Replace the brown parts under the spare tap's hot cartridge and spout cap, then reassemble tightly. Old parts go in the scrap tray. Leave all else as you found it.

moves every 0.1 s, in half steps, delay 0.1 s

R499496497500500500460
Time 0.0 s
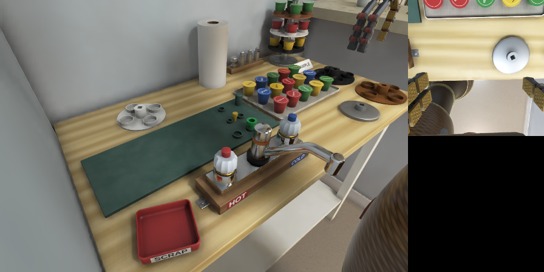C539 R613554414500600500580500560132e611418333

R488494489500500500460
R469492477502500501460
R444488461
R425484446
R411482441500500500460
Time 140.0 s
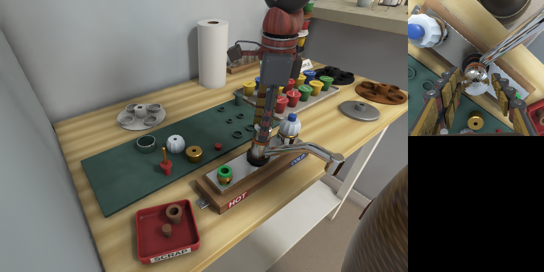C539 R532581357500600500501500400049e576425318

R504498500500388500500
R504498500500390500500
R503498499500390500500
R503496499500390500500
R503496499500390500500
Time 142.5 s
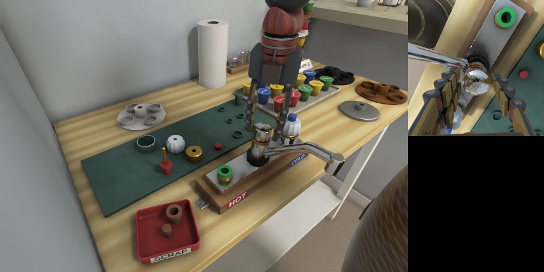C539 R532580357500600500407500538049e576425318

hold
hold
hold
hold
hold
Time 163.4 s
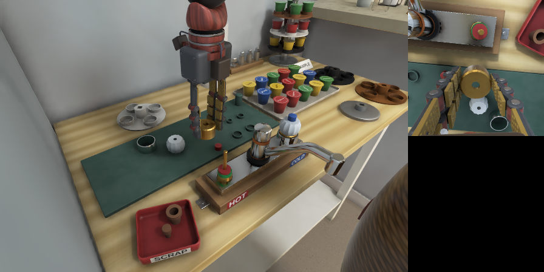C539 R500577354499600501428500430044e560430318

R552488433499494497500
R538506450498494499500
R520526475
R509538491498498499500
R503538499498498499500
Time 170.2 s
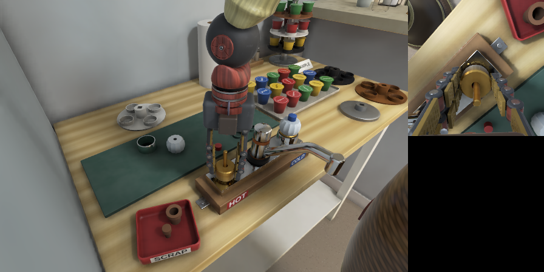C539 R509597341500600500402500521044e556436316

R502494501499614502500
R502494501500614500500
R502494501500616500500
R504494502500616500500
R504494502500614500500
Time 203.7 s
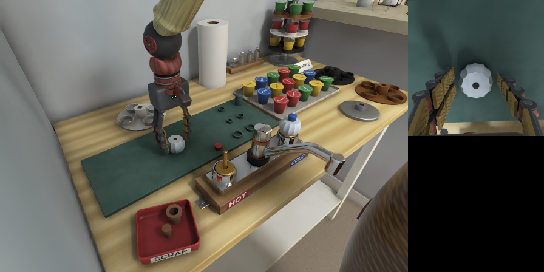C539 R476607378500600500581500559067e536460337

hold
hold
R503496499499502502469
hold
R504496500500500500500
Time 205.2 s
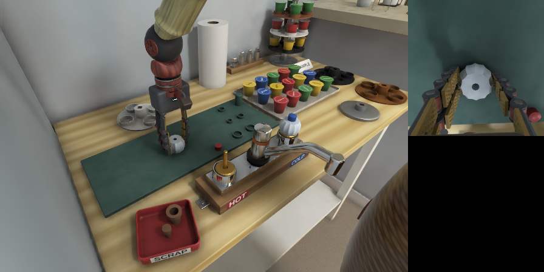C539 R476608378500600500581500559050e536462337

hold
R504480497
R508460493
R522438480
R539428462
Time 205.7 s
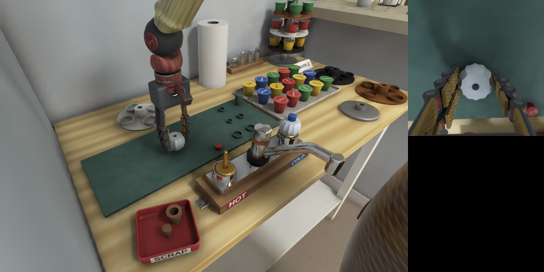C539 R477603377500600500581500559049e537459336

R552426446
R557432440
R560438435
R562440435
R562440435
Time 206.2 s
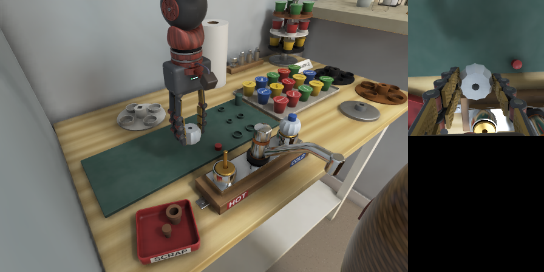C539 R490587363499600501581500559049e550441325

R563440434
R563444434
R559450436
R552468446
R541488458
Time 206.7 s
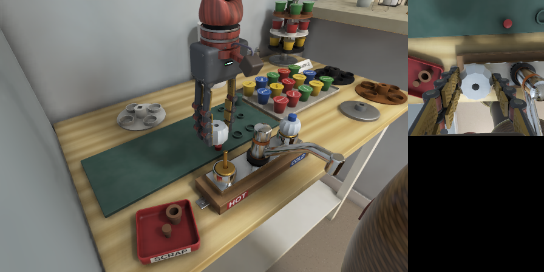C539 R505573346499600501581500559049e566426312

R525510475
R510522490
R504518497
hold
hold
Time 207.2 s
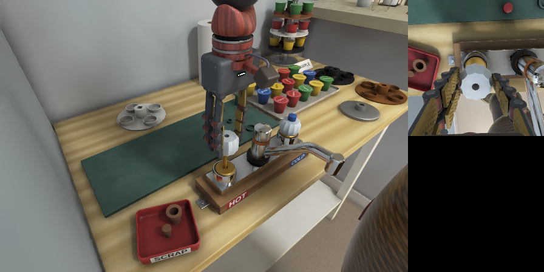C539 R509577342500600500581500559049e567425310

hold
R505496498
hold
hold
hold
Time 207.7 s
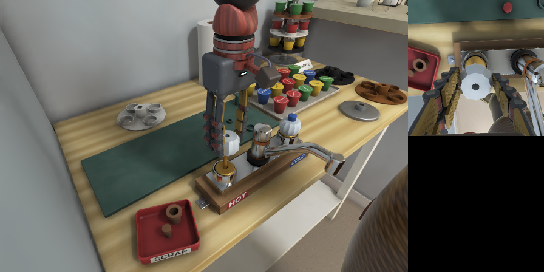C539 R509576341500600500581500559049e568425310

hold
R504496500
hold
hold
R503500499
R503504499
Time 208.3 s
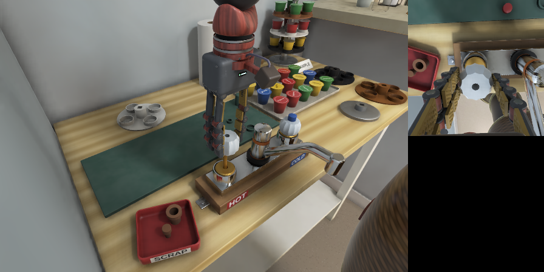C539 R510576341500600500581500559049e568425310

R503506499
R503508499
R503508499
R503510499
R503514499
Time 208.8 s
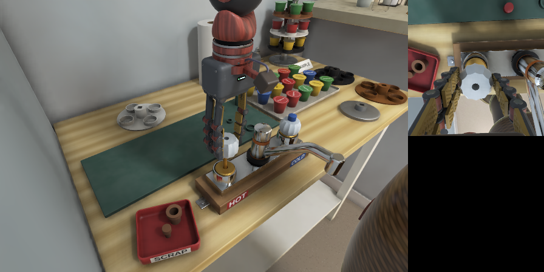C539 R509578341500600500581500559049e566426311

R503516499
R504520500
R504522500
R505526498
R505528498
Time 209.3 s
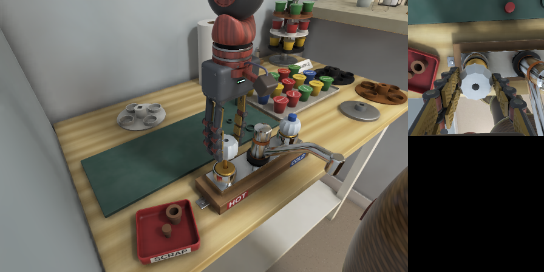C539 R509580341500600500581500559049e565427311

R504530500
R504530500
R505530498
R505530498
R505530498
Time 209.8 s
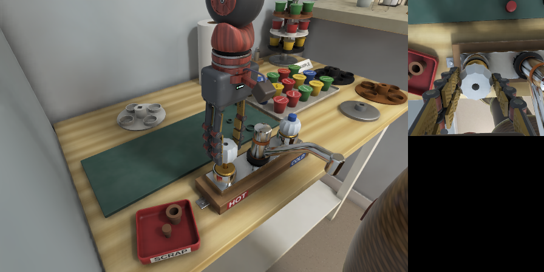C539 R509583341500600500581500559049e563429312

R505532498
R505530498
R505530498
R505530498
R505530498
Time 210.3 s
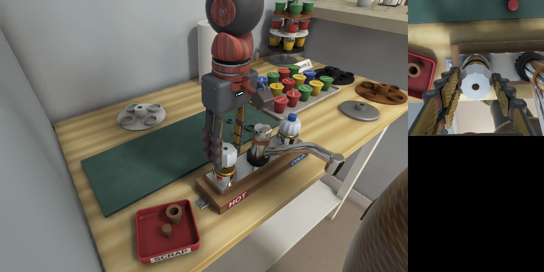C539 R509586341500600500581500559049e561430313

R505530498
R505530498
R504530500
R504530500
R505530498
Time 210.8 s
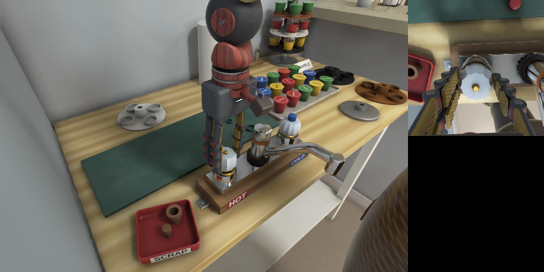C539 R509589341500600500581500559049e559433314

R505530498
R505530498
R505534498
R505536498
hold
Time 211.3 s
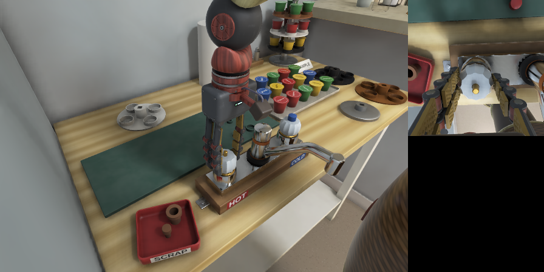C539 R509590341500600500581500559049e558433315

hold
R505518498
R505504498500500500515
R505500498
hold
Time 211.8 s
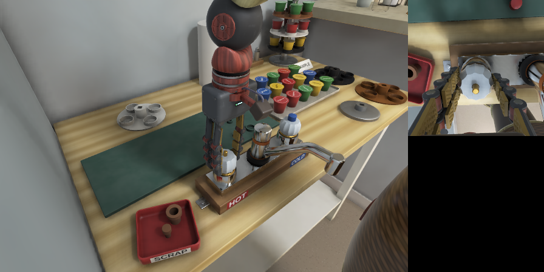C539 R509590341500600500581500559049e559433314

hold
hold
hold
hold
hold
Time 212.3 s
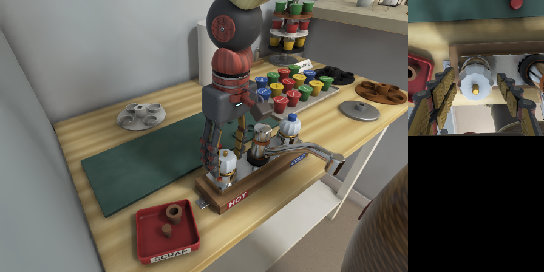C539 R509590341500600500581500559064e559433314

R504492500
R504476500
R504458502
R502450510
R501454523500500500472
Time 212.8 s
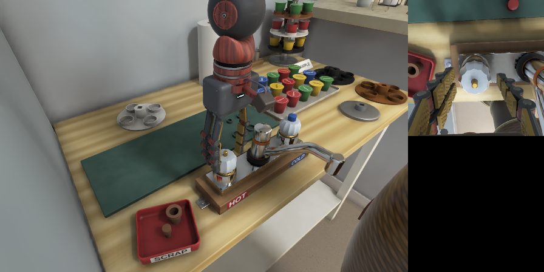C539 R509585342499600500581500559065e562430313

R499472552
R498490580
R497506598
R497514603
R501528596
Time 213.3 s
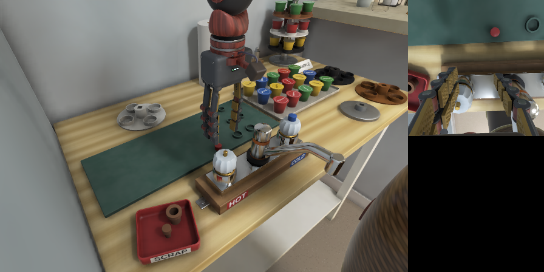C539 R508581360500600499581501559052e563430319

R502542585
R503558563
R501568541
R501560519
R503542506
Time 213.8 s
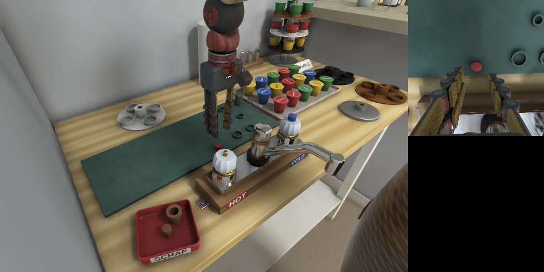C539 R508596378500600499581501559036e557442334

R502520501
hold
R503496499
hold
R503500499
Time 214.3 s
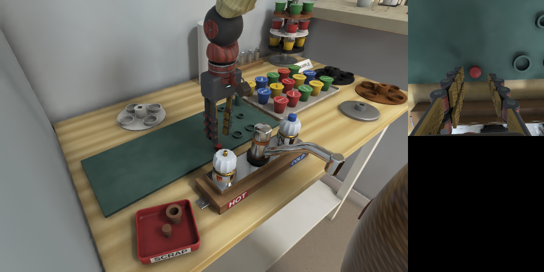C539 R508600378500600500581500559036e555445336

R502512501
R503526499
R503534499
R503534499
R503526499
